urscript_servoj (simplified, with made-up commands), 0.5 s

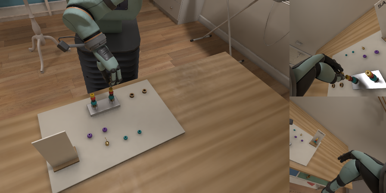R joints 94 105 -61 126 -114 87 -156, 435 -318 1134, 0 0 -100, 100 0 0, 81, tips 13 -10 103, 18 89 104, 3 90 105. L joints 128 23 -110 97 126 -99 173, 472 8 979, 0 0 -100, -64 -76 0, 5, tips 13 -31 105, 20 -49 106, 6 -49 106. Torso joints 229. Camera 895 31 1401, -63 14 -76, 13 99 8
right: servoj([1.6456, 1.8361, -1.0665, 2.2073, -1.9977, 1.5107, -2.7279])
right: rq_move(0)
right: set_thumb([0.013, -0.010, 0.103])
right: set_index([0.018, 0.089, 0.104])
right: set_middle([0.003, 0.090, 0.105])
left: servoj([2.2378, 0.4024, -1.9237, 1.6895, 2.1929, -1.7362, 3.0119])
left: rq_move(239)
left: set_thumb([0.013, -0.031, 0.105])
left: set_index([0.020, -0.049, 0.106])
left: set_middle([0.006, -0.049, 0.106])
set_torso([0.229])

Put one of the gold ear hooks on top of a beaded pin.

left: servoj([2.2308, 0.3941, -1.9281, 1.6927, 2.1834, -1.7287, 3.0215])
left: rq_move(255)
left: set_thumb([0.013, -0.036, 0.104])
left: set_index([0.020, -0.046, 0.105])
left: set_middle([0.005, -0.047, 0.104])
